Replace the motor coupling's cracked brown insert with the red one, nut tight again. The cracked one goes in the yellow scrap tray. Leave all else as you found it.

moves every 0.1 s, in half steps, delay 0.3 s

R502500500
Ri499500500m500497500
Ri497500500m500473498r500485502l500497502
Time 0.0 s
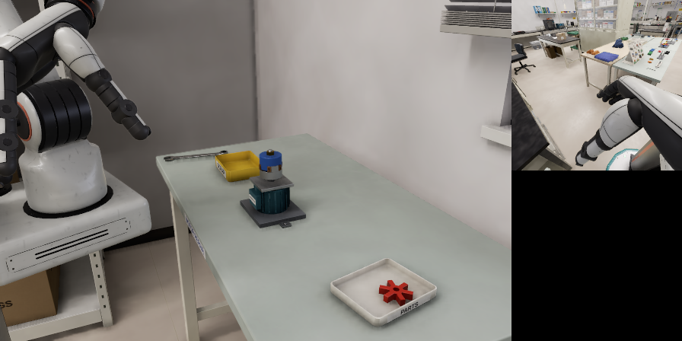C522 R450542374543581459431500427136t521485675i530648677m506649678r482650673l460647646e363484492

Ri494500500m501437479r501441491l502469509
Ri493500499m502423446r502416458l509424494
Rm503443439r503428424l511413455
Rm502476455r501466433l506444432
Rm501495482r501493464l502483451
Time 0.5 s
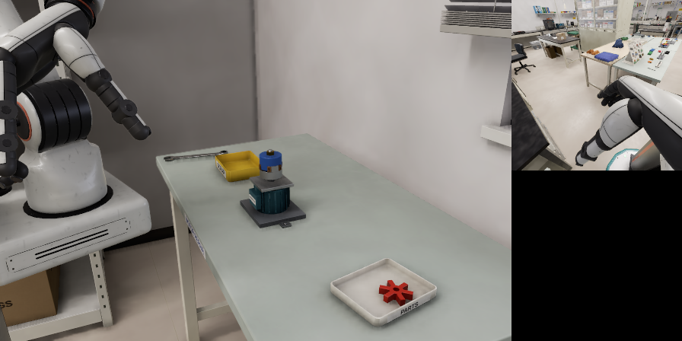C522 R450542374543581459431500427128t521485675i527648677m506618674r482628674l460639650e363484492

Rm500498491r501500491l501500480
Ri499501500m500500494r501500497l501501493
R507504496503500504500t500506501i499496500l501501494
R518512486505500507500t500511501i500490500
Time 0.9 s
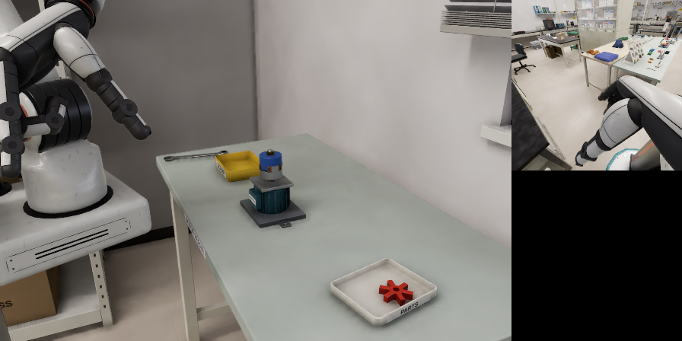C522 R450542374543581459431500428097t521484675i522643678m509562611r485557596l469554591e363484492

R532526477511500512500t500513501i500488500
R547538470518498517500t500513500i500489500
R560546474520496520500t500512500i500488500
R569552486523492524500t500513500i500488500
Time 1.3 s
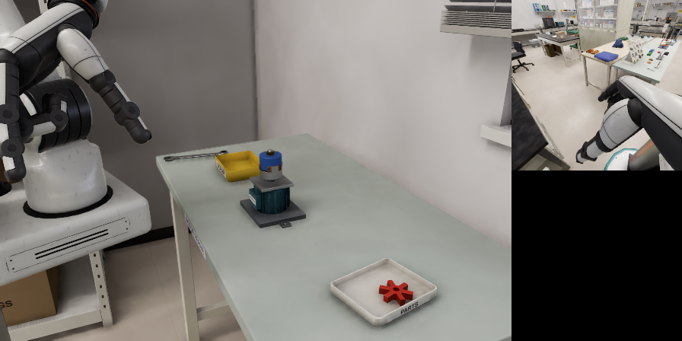C522 R452544373540583462431500428085t522493676i521635678m509562606r486557594l470555585e370478487

R571552510522488526500t500513500i500489500
R571550537519482523500t500512500i500488496
R567544562516478519500t500510499i500488489
R557534580511478514500t500509494i501488482
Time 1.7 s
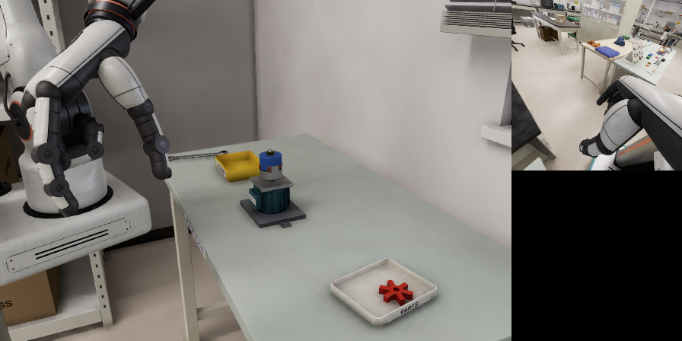C522 R463553369528593475433500426065t522506677i521622678m509562606r486557594l470555585e385469473

R545526593508478511500t500510487i502489483
R536520599507476507500t500509484i502490489
R530514602507476505500t500504491i502490496
R527510603505478503500t501505490i501494499
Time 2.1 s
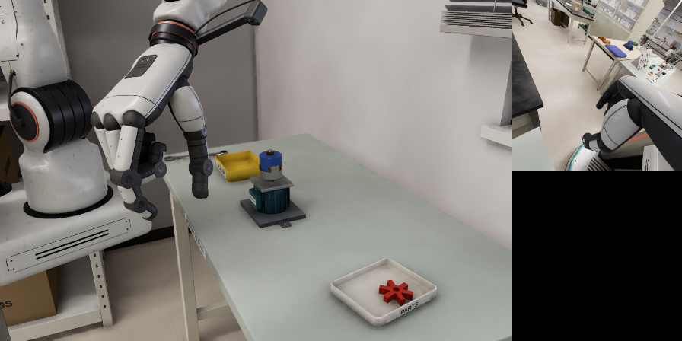C522 R478564384513599489446498416039t522522673i522604663m509562606r486557594l470555585e396466462

R525510605505478503500t502509494i501495500
R525508605504478501500t502511494
R525508605504478501500t502509498i500498500
R525508603504476501500t499499500i500495498m500500498r500501499l500501499
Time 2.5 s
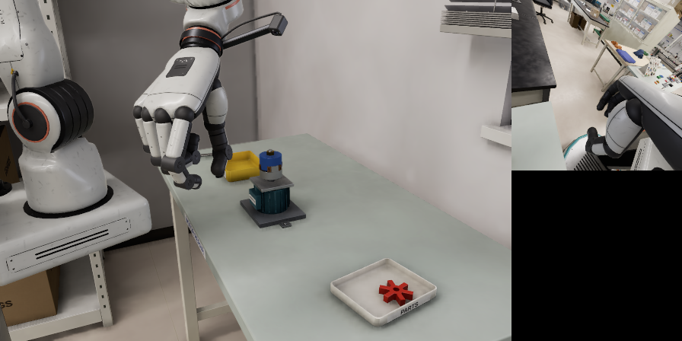C522 R483567404510599493459498409027t522530660i524594657m509562606r486557594l470555585e393466460

R525510605505476503500t500498500i500499500m500500499r500501500l500501500
R523508604505478503500t500498500i500499500
R525508605505478503500t501508497i501495498m500500498r500500498l501500498
R525508605505478503500t501504500i500501500m500500501r500500501l501500500
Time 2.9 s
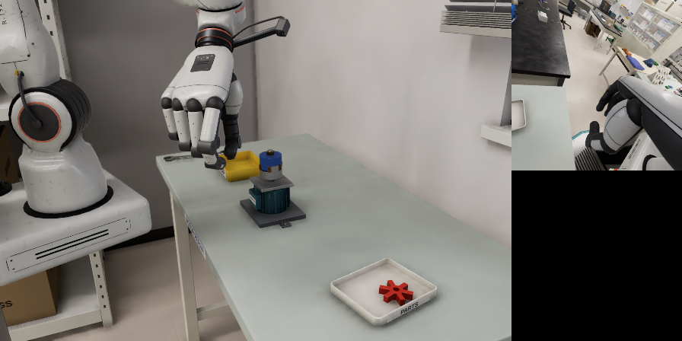C522 R490569430508600495477497403016t524539655i525590656m509562605r486557593l470555584e395466456

R525510605505478503500r500500501
R524508601504478501500t500499501
R525508603504478501500
R525508605505478503500
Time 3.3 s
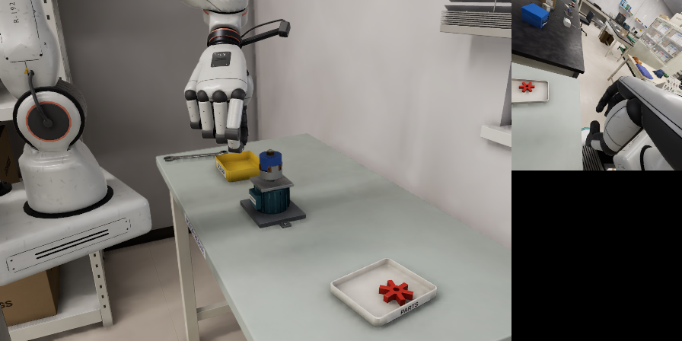C522 R495572453505600496492497400012t525543654i525589655m509562604r486557593l470556584e403465457

R525508603505478503500
R527508605505478503500
R527510603504478501500
R524510601504478501500
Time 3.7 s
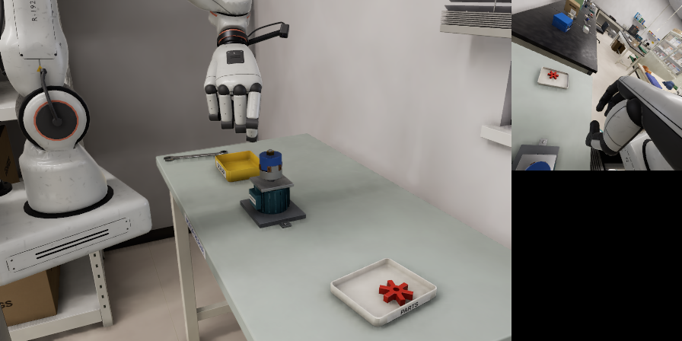C522 R499573473503600497506497400014t525542654i525591656m509562605r486557594l470556584e411465461

R521516587502482502500
R517528564502486502500
R510536539504490499500
R503536514
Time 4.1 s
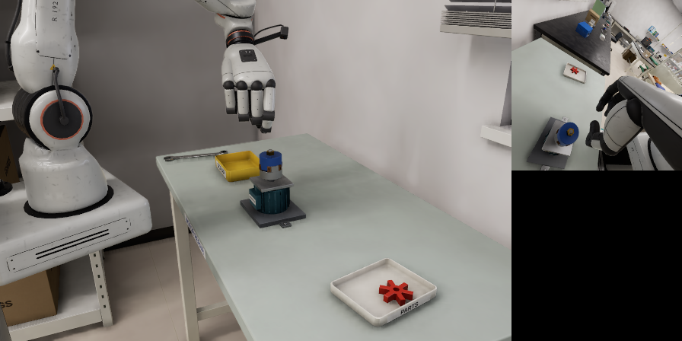C522 R504576496501600497522497403014t525542654i525591656m509562605r486557594l470556584e420467470

R500526500
R499512496
R499500496502500500500
hold
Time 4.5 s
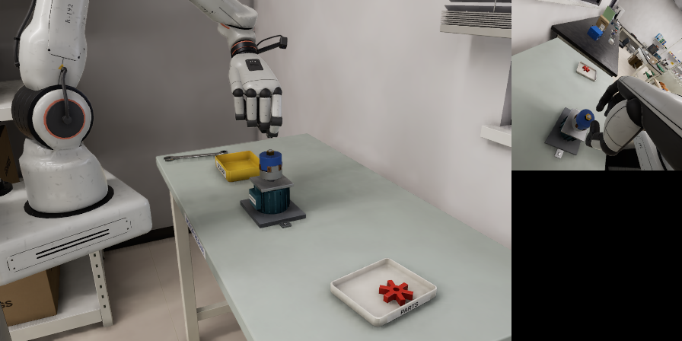C522 R507585506500600497529497404014t525542654i525591656m509562605r486557594l470556584e427470477

hold
hold
hold
R500496498
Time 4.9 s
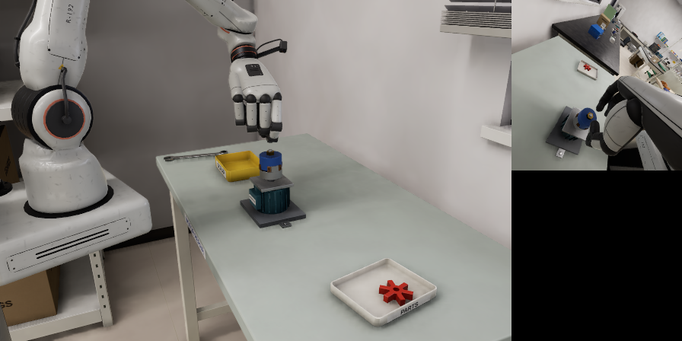C522 R507585505501600498529498404014t525542654i525591656m509562605r486557594l470556584e427470477

hold
hold
hold
hold
hold
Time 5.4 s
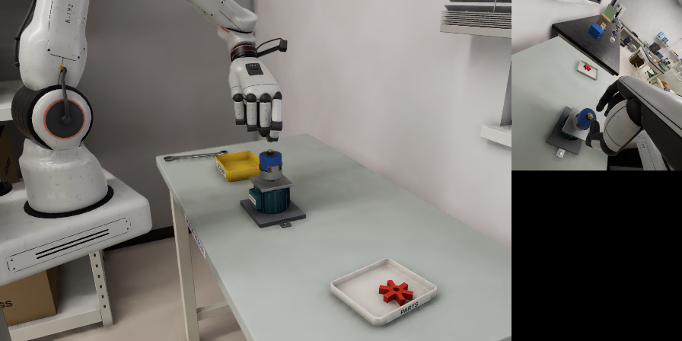C522 R507585505501600498529498404014t525542654i525591656m509562605r486557594l470556584e426470477

hold
R504510491500496500500
R512518487500494500500
R510522488500494500500
R505520493
R501520496
R500520498
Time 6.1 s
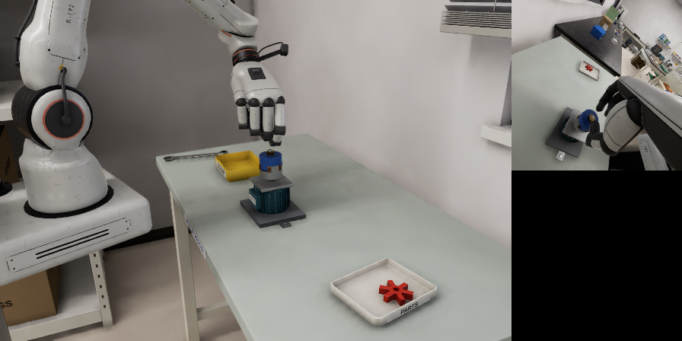C522 R509588504500600498533498405014t525542654i525591656m509562605r486557594l470556584e428470477

R498520498
R498518498
hold
R500504500
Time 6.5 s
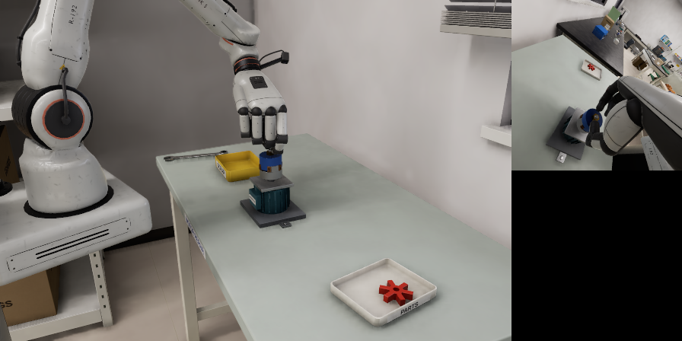C522 R509593503501600498533498406014t525542654i525591656m509562605r486557594l470556584e429471479

Rt500500501i499500501
hold
R500502498t500504501i499498501
R499500494t500505501i500496501
R498498492i500495500
Rt500503500i500495500
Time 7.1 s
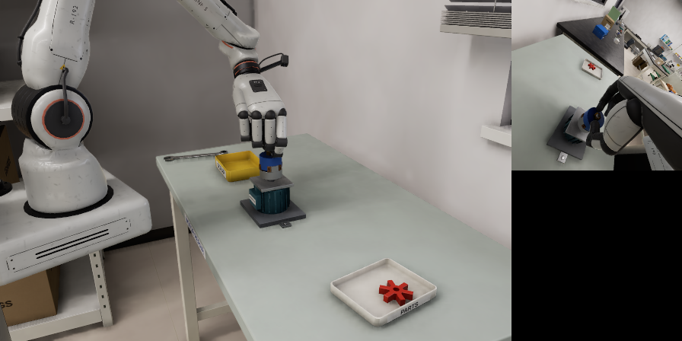C522 R509594503501600498533498406013t524542654i525591656m509562605r486557594l470556584e430471479

Rt500502500i500495500
Rt500502500i500495500
Rt500497500i500495500
Ri500495500
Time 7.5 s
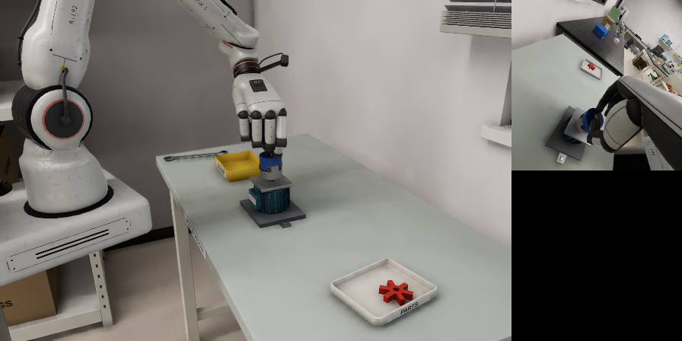C522 R509594503501600498533498406006t524547655i525586657m509562605r486557594l470556584e429471479

Ri500498500
Rt501510496i501493496m500500498r500500498l500500499
R500500498t502519492i503485491m500500495r500500496l500500496
Rt503525488i504479487r500500496l501500496
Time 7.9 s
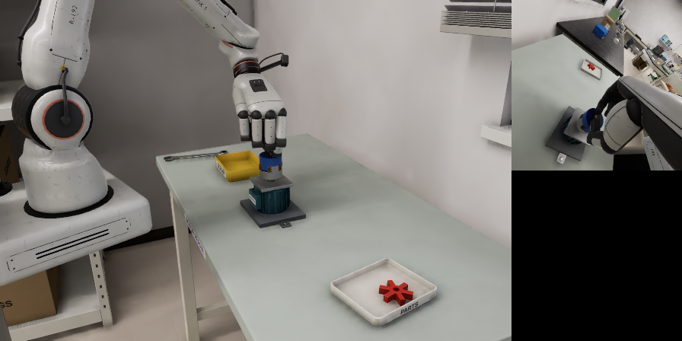C522 R509594502501600498533498406006t524545655i526582657m509562605r486557594l470556584e429471479

Rt503522489m500500495r500500496l501501496
Rt503523489i504479487m500500496r500500496l501501496
Rm500500496r500500496
Rm500500496r500501496l500501497
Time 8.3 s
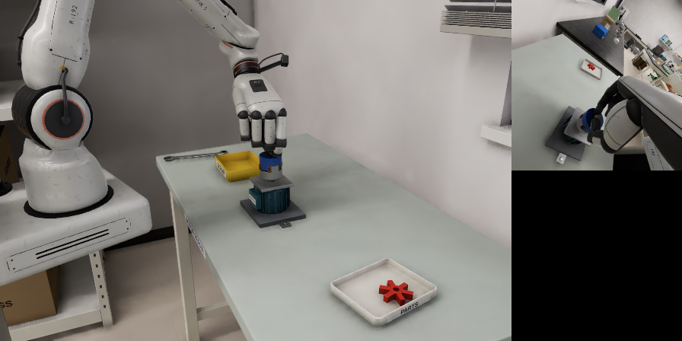C522 R509594502501600498533498406001t524549654i527581656m509562600r486557590l470556581e429471479

R500504498500498500500m500500496r500501496l500501497
R498508498500496500500m500500496r500501496l500501497
R498510498500492502500m500500496r500501496l500501497
R499510496500490502500
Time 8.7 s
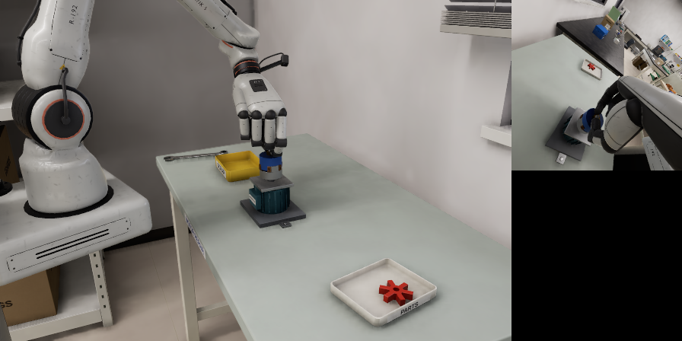C522 R509594503501600498533498406001t524549654i526581657m509562595r486558585l470558577e429471479

R499510496500488500500m500501497r499502498l500501498
R500508498500488500500
R500508498500486500500
R500510498500484500500t504523489m500501500r500502499
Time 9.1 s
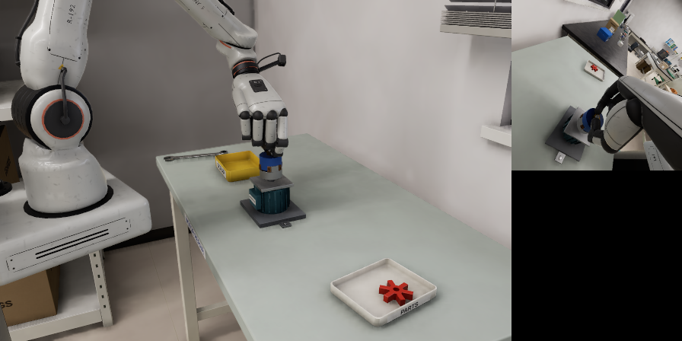C522 R509594503501600499539498408002t524549654i526581656m509562591r486559581l469559573e428470478

R500510498500480500500
R500510498500478502500
R499510496498474502500
R499510496498468500500
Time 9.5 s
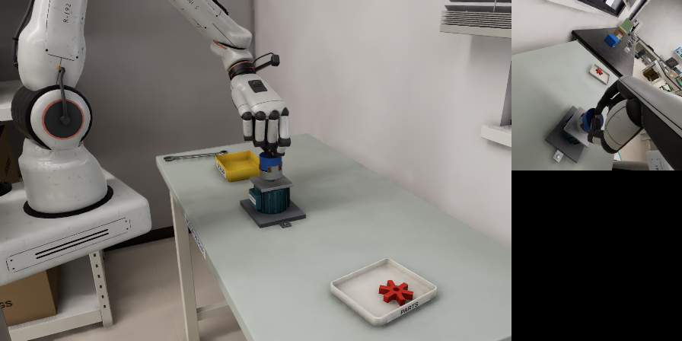C522 R509594503502600499551498414002t524549654i526581656m509563589r486561580l469559572e425469475

R500510498500466500500
R501510496500464500500
R501510496500462500500
R502510498500458502500
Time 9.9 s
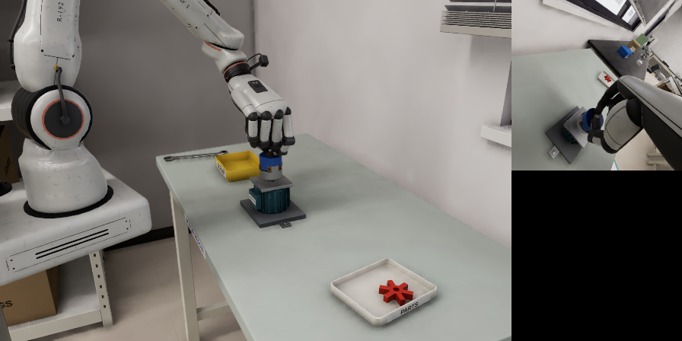C522 R509594502501600499566498425002t524549654i526581656m509564589r486561580l469559572e422468472

R502510498500446502500
R502510498500438500500
R500510498500458500500
R500510498500484500500
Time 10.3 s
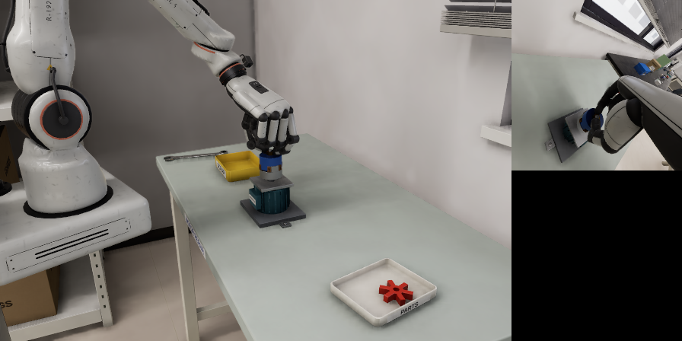C522 R510594502501600499586499449003t524548654i526581656m509564589r486561580l469559572e416466466

hold
hold
R500504498t503518492i503484491
R500500498t501506498i501494498
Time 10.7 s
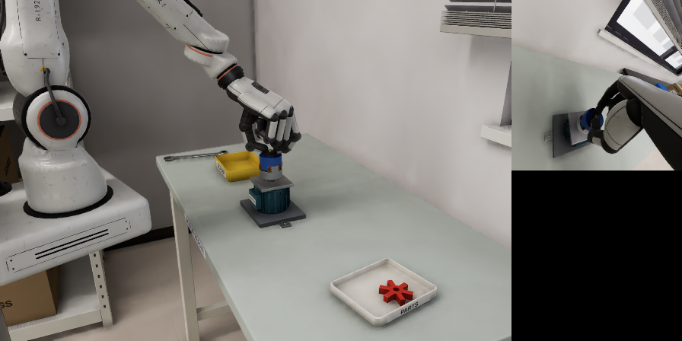C522 R510593502502600500596498472003t524548654i526581656m509564589r486561580l469559572e411465461

Rt500499500i500501500
R500500498t500498500
Rt500497500i500503500
R500498498t500497500
R500492500t500494500i499507500m500499502r500499502l500499502
R500484500t499490500i498512500m500499508r500500505
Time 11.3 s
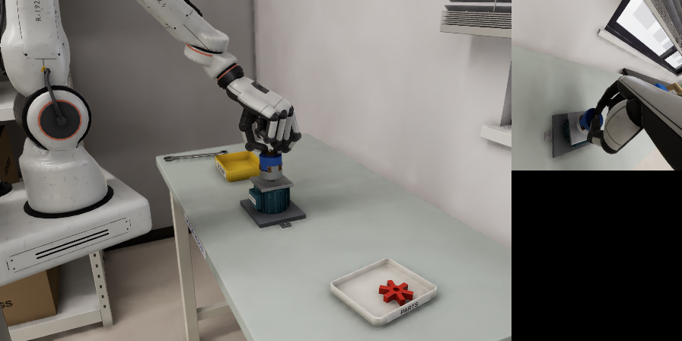C522 R510593502502600500596498472005t524547654i526582657m509564589r486561580l469559572e410465461

R500480500t498486504i497516500m500499508r500499506l501497507
R500478498t495484513i496518510m500500509r500499504l501499504
R496482501499504494500t497486519i497518520m500500508r500496506l501498508
R491488504496510489500t502488517i498514519m500500507r500498506
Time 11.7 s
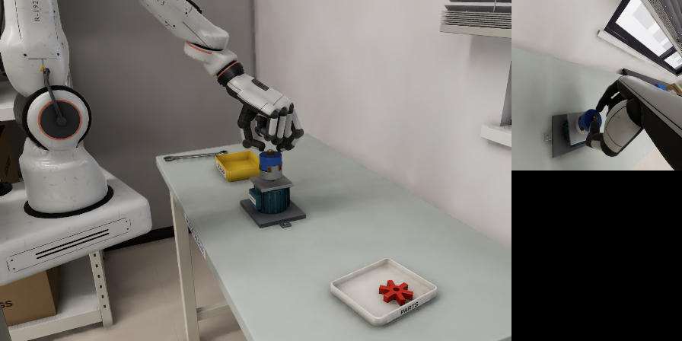C522 R510591502502600500596498472017t524539654i525592657m509562594r486561583l469558574e409465460

R484498509492514481500t503495509r500498506l501499506
R480508514489518476500t501499503
R479514516489520474500t500501500r500500503
R479516516487520474500t501498500
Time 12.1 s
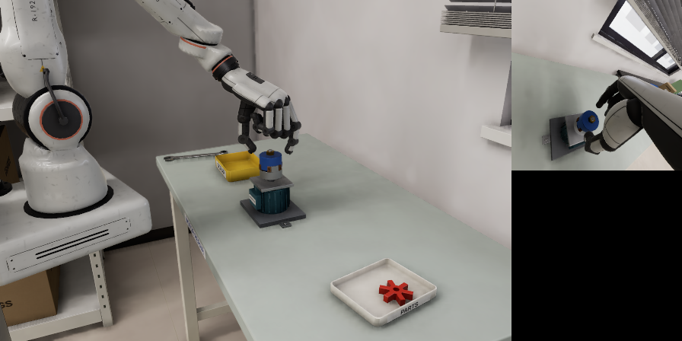C522 R509588503508600497594492467046t522521675i521614677m509562604r486557590l469556583e407465459

R480516514487518476500t499497500
R484516513488516480500t498498501m500500501
R489518508493510487500
R496518503497504495500
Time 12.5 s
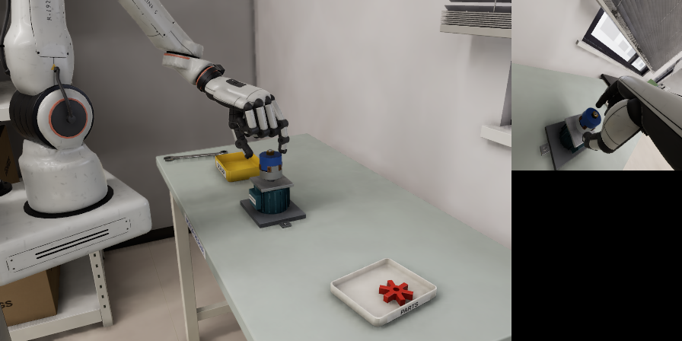C522 R505590506526596487585471455047t523520676i521614678m509562605r486557594l470556585e412466466

R500510498
hold
hold
hold
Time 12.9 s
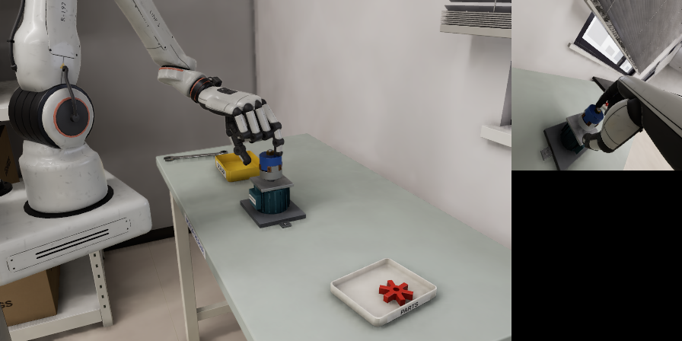C522 R504594507533592480579462451048t521519677i521614678m509562606r486557594l470556585e418468477

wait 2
R491502508
R487502515
R489500518i501497500
R493498518
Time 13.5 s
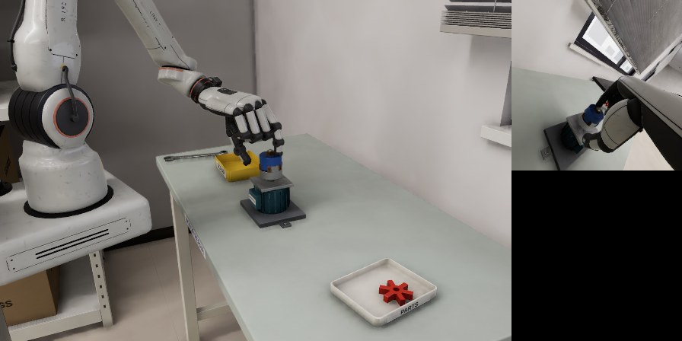C522 R503594507532593480579462452049t521519677i521615678m509562606r486557594l470556585e418468476

R491498516i501491500
R486498513i500490500
R481496506i500489500
R477496496i499489500
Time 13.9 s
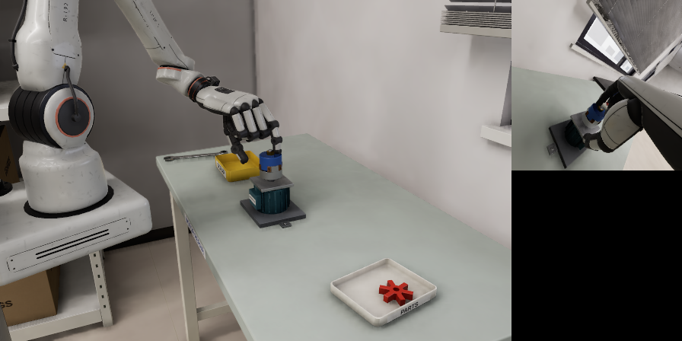C522 R501594511532593480579462452051t521519677i522620678m509562606r486557594l470556585e418468479

R477498488i498491499
R478500480
R481500475
R487500476i499500500
